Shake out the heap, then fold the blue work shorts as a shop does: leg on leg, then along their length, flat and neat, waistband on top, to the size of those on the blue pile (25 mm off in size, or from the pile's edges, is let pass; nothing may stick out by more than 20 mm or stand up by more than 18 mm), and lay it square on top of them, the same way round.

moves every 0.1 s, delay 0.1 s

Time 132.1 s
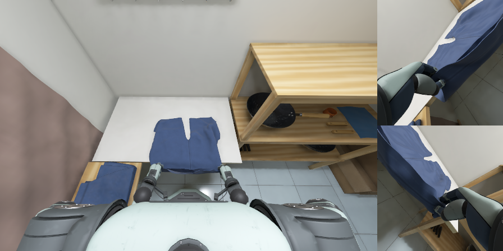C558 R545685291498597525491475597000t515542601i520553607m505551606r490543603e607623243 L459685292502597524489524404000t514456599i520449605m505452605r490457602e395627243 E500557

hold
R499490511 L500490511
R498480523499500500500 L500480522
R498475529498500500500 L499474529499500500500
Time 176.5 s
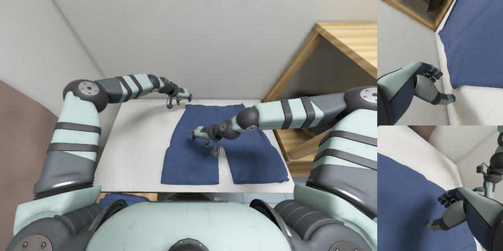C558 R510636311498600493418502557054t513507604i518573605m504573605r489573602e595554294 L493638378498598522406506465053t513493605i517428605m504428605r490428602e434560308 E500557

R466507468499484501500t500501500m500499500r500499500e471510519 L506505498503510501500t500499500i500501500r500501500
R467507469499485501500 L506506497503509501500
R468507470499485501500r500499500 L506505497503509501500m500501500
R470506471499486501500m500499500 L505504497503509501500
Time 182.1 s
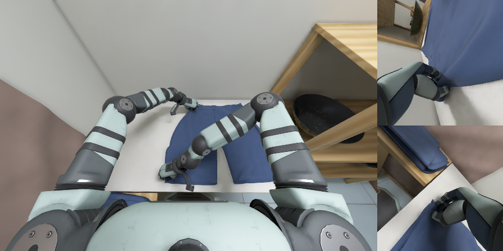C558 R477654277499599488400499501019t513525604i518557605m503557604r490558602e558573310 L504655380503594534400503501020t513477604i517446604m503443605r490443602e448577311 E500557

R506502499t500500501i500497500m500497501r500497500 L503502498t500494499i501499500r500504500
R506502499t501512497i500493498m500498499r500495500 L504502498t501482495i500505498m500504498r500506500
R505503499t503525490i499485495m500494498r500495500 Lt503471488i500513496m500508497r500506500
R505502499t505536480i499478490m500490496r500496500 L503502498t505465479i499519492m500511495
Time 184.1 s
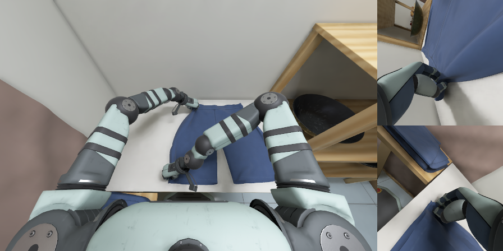C558 R480654277499599488400499501000t514537602i518550605m502550605r489546603e560572310 L506655380504594534400503501001t515464602i518450605m504451605r489454602e449577311 E500557

R499490500i498474487e500494500 L502493498
R498487499r500498499e500493500 L503489498
R499485498t505533477m501487494 L503487498i498525488r500501500
R499485499i498473486 L503487499m500512494
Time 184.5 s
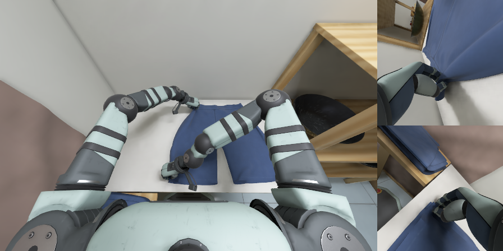C558 R479651276500599488400500501000t515537602i518550606m504550605r489545602e559570310 L507652379503594534400503501001t515463602i518449605m504451605r489455602e449575310 E500557

R499488499r501498500 L502489499
R498490500 L502491499
R499494499
hold
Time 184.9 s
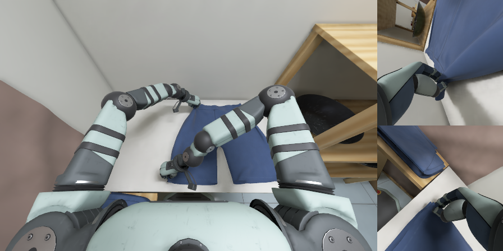C558 R479646277500599488400500501000t515537602i518550606m505549605r490544603e559566309 L508649379503594534400503501001t515464602i518450605m505451605r489455603e449572311 E500557

hold
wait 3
R499478499499500500500 L505493498502500500500e499501500
R499457499498500499500 L509488498503500499500
R503452499498500499500 L509484498504501499500
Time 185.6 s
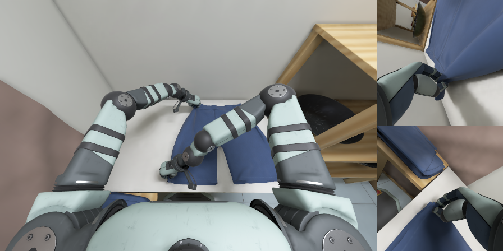C558 R479643276500599488400500501000t515537602i518550606m505549605r490544603e560563309 L508648379503594535400503501001t515464602i518450605m505451605r489455603e449571310 E500557

R509460498497500499500 L507483498504501499500
R514465499497500499500 L507483498503500499500
R516467500497499498500e526480488 L508484499503500499500
R518468500 L508485499504500499500
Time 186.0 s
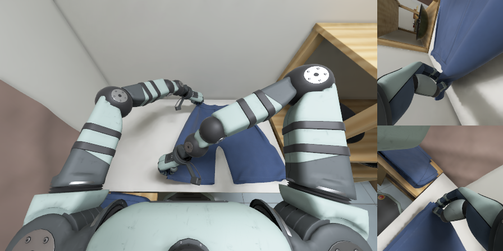C558 R483623276502599484400502501000t515537602i518550606m505549605r490544603e568545303 L512640379505592540400505502001t515463602i518449605m505451605r489455603e448566310 E500557

R519469499498500499500 L509485498504501499500
R521470499497500499500 L510486498503501499500
R523472499497500499500 L511486498503501499500t504467477
R525473499497500499500t504534476 L511488498504500499500
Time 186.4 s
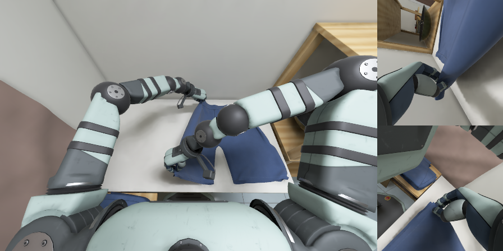C558 R491611277503598480400503500000t515537602i518550606m505549605r490544603e581539295 L516634379507590544400506504001t515463602i518449605m505451605r489455603e448562310 E500557

R526474499498500498500 L512488499504500499500
R527476499498499498500 L513488499504500499500
R528478499498499499500 L513489498504501499500
R529479499497499499500 L513490498504501499500
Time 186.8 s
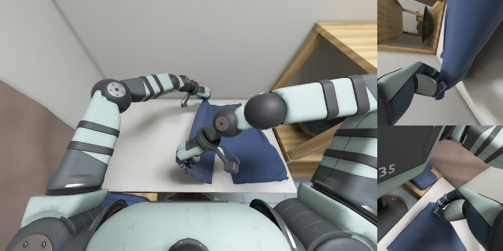C558 R503601276505597477400505500000t515537602i518550606m505549605r490544603e595537285 L522629379508587549400507504001t515463602i518449605m505451605r489455603e451560309 E500557

R530480499497500499500e530508477 L514491499503500499500
R531483499497500498500 L514492499503500498500
R532485499 L515493498504501498500
R533487499498499498500 L514494499504501499500m499513494
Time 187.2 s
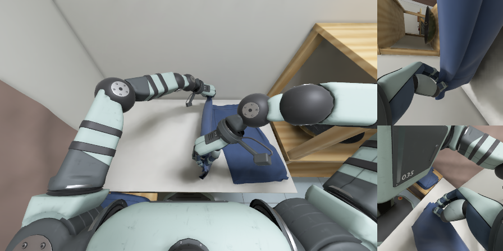C558 R516593276506596474400506499000t515537602i518550606m505549605r490544603e607541274 L528626379510584553401509506001t515463602i518449605m505451605r489455603e453560309 E500557

R534488499498499498500r500499499 L515494499504501499500
R534491499497500498500 L515495499504500499500i498526487r500501500
R534493499497500499500 L516497498504500499500
R535495499498499499500 L516497498503501499500
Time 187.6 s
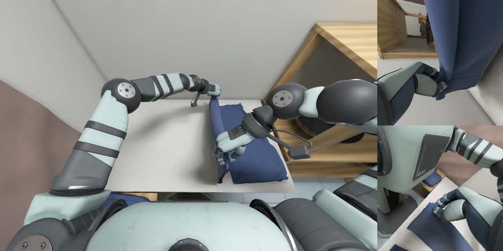C558 R529589276508595471400508498000t515537602i518550606m505549605r490544603e613544266 L534624379512582557401509507000t515463602i518449605m503451605r489455603e457560309 E500557

R533496499498499498500 L515498499503501499500t504466477
R520497499 L509499499
R506499499
Li498527487r500501499
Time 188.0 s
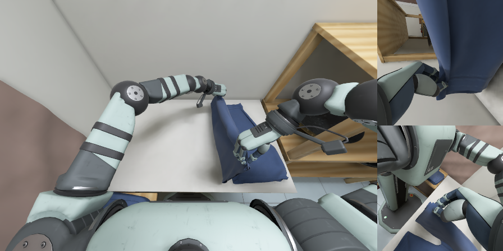C558 R541588276509594468400509498000t515537602i518550606m505549605r489544603e618549258 L540623379513579559401510508000t515463602i518449606m503451605r489456603e461561308 E500557

hold
Lm501513493r500501500
L499499498501500500500
Li499528486
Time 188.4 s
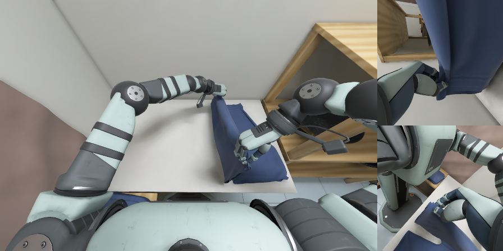C558 R542588276510594468400509497000t515537602i518550606m505549605r489544603e618549258 L540624379513579559401510508000t515463602i517449606m502452605r489457602e461561308 E500557

Lt505466476
Lr500501500
L499499500
hold
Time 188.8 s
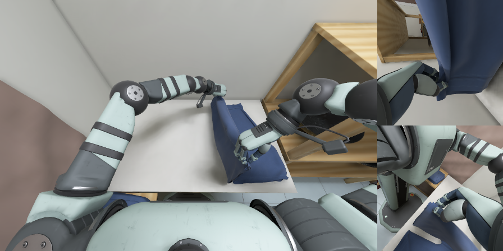C558 R542588276510594468400509497000t515537602i518550606m505549605r489544603e618549258 L540624379513579560401510508000t514463602i517449606m502452605r489457602e461561308 E500557

hold
hold
hold
hold
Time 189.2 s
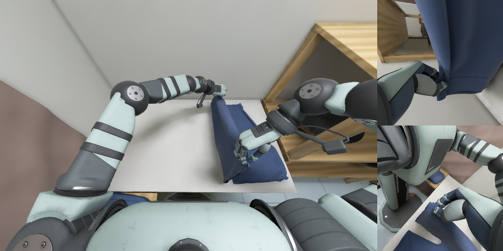C558 R542588276510594468400509497000t515537602i518550606m505549605r489544603e618549258 L540624379513579560401510508000t514463602i517449606m502452605r489458602e461561308 E500557

hold
hold
hold
hold
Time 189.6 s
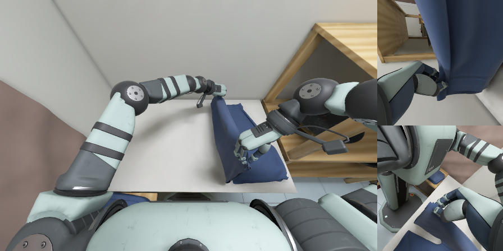C558 R542588276510594468400509497000t515537602i518550606m505549605r489544603e618549258 L540624379513579560401510508000t514463602i517449606m502452605r489458602e461561308 E500557

hold
hold
hold
hold
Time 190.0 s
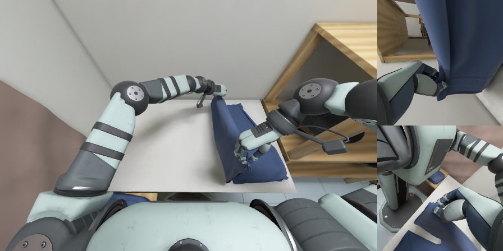C558 R542588276510594468400509497000t515537602i518550606m505549605r489544603e618549258 L540624379513579560401510508000t514463602i517449606m502452605r489458602e461561308 E500557

hold
hold
hold
hold
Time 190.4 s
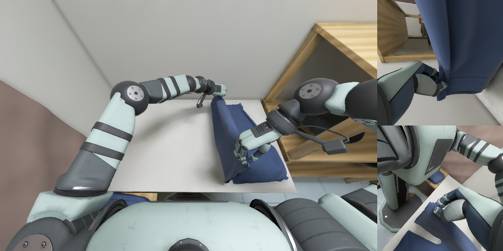C558 R542588276510594468400509497000t515537602i518550606m505549605r489544603e618549258 L540624379513579560401510508000t514463602i517449606m502452605r489458602e461561308 E500557

hold
hold
hold
hold
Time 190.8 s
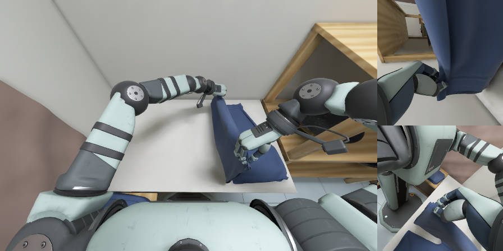C558 R542588276510594468400509497000t515537602i518550606m505549605r489544603e618549258 L540624379513579560401510508000t514463602i517449606m502452605r489458602e461561308 E500557

hold
L498499499
R497499499 L497499499 B500499500
R496499499 L495499499 B500498499
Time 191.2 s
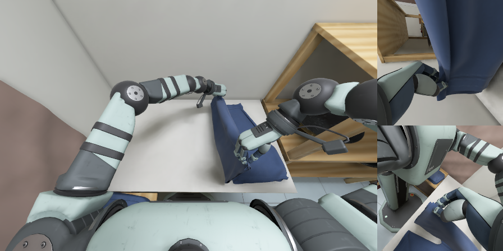C558 R541588276510594468400509497000t515537602i518550606m505549605r489544603e618548258 L539624379513579560401510508000t514463602i517449606m502452605r489458602e461561308 E500557

R495499499 L493499500 B500496498
R494499499 L492499500500499500500 B500495497
R493499500500499500500 L491499500 B500494497
R492499500 L489499500 B500494497
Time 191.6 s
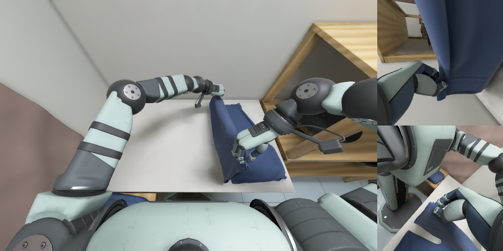C558 R539588277510594468400509497000t515537602i518550606m505549605r489544603e617547260 L537624379513579560401510508000t514463602i517449606m502452605r489458602e459560309 E500557

R490499500 L487498501 B500493496
R488499500 L486499500500499499500 B500492496
R487499500500499500500 L485499500e486501501 B499490495
R487500500 L484500500500499500500 B499489495
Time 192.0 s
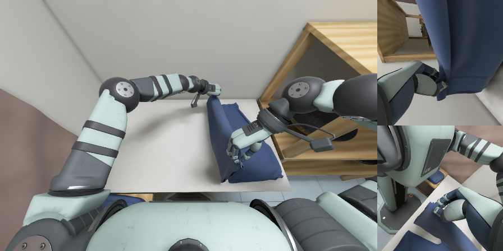C558 R535588277510594468401509496000t515537602i518550606m505549605r489544603e615545263 L531623380513579560401511507000t514463602i517449606m502452605r489458602e454559309 E500557

R486499500500499500500 L482499501 B500489494
R485499500500499500500 L481499501501498500500 B500488494
R483499501500498500500 L478499501 B500487493
R483499500e489496516 L478499501500498500500 B499486493
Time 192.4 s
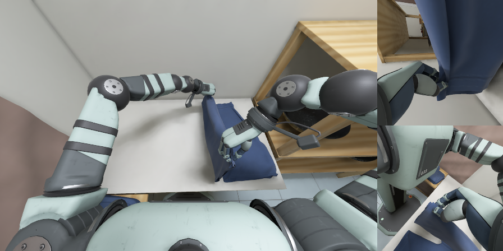C558 R530588278511594468401509494000t515537602i518550606m505549605r489544603e612543266 L525624380511579560401511505000t514463602i517449606m502452605r489458602e449558309 E500557

R483499500501499500500 L478498500 B500486493
R482500500501499500500 L477500500500499500500 B499485492
R480500500500498500500 L474499501500498500500 B500485492
R480500500 L474499500500498500500 B499484492
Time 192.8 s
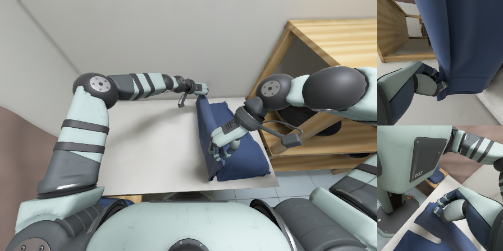C558 R522588279512594469401509492000t515537602i518550606m505549605r489544603e606540274 L514624381510579560401510503000t514463602i517449606m502452605r489458602e441555308 E500557

R479499500500499500500 L474498500 B500484492
R479499500500499500500 L473500500500498500500e480501497 B499483491
R479499500500498500500 L473499500 B500483491
R479499500500498500500 L472499500500498500500 B499482491
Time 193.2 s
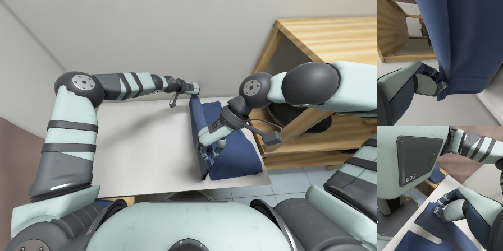C558 R514588279512594469401510489000t515537602i518550606m505549605r489544603e600537280 L503623381508579560401510500000t514463602i517449606m502452605r489458602e433554307 E500557

R478499500501498500500 L473498500501498500500 B500482491
R478500500501498500500 L473499499501498500500 B499482490
R478500499 L472499499500498500500 B499482490
R478499499500499500500 L472500499500498500500 B499482491
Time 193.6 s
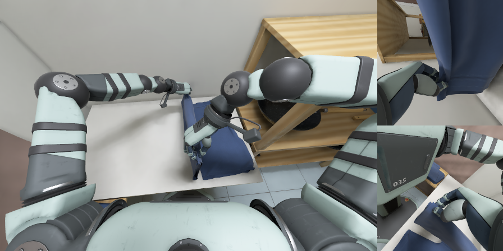C558 R505588280513594470401510487000t515537602i518550606m505549605r489544603e591534285 L492623382507579561401510497000t514463602i517449606m502452605r489458602e425553305 E500557

R479499499500498500500 L472499499500498500500 B500482491
R479499500 L472500499 B500482491
R479500500500498500500 L472499499500498500500 B499482491
R479500499 L473499499e483503494 B499483491
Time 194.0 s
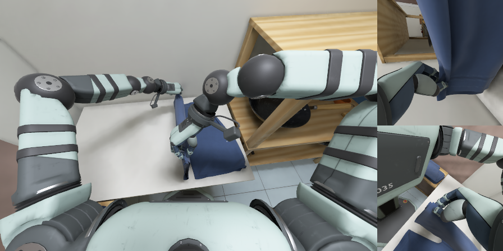C558 R496588280514594470402510484000t515537602i518550606m505549605r489544603e583532289 L480623381505579561401510495000t514463602i517449606m502452605r489458602e418552302 E500557

R480499498500498501500 L475498498500498500500 B499483491
R480499498 L474499498500498500500 B500483491
R481500499500498500500e480501508 L475500498 B500483492
R482500499e480501507 L477499498501499500500 B500484492
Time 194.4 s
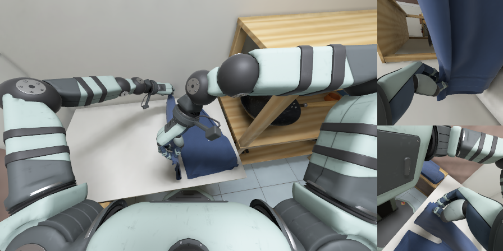C558 R489588280514594470402509482000t515537602i518550606m505549605r489544603e575531292 L471623381504579561401511493000t514463602i517449606m502452605r489458602e412552299 E500557

R482499498501498500500e481500506 L477500498500498500500 B499485492
R483499497 L478498497500498500500 B499485492
R484499497500499500500 L478499497 B499486492
R485500498500499500500 L480499498500499500500 B500487493
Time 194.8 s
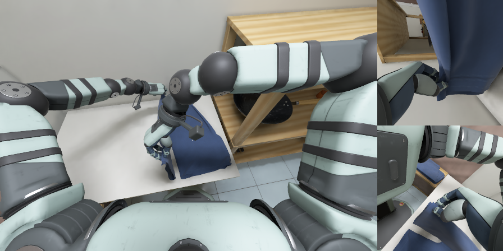C558 R480588280515594471403510480000t515537602i518550606m505549605r489544603e567530295 L460623380502579561401511490000t514463602i517449606m502452605r489458602e406552295 E500557

R486500499500499500500 L482499499500498500500 B500487493
R486500499500499500500 L482499499 B500488494
R488499498500499500500 L484500497 B500489494
R489499497 L485498497501499500500 B500490495
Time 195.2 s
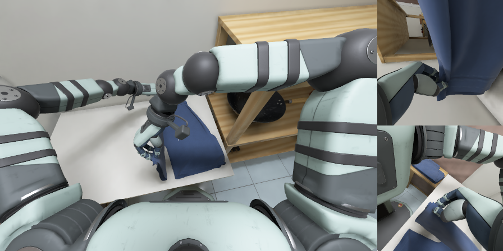C558 R474588280516594471403510478000t515537602i518550606m505549605r489544603e560530296 L452623380501579561401511489000t514463602i517449606m502452605r489458602e403552293 E500557

R490499498500499500500 L486499498 B499490495
R491499498 L488499498500499500500 B499492496
R493499498500499500500 L490499498 B500493496
R494499498 L492499498500499500500 B500494497
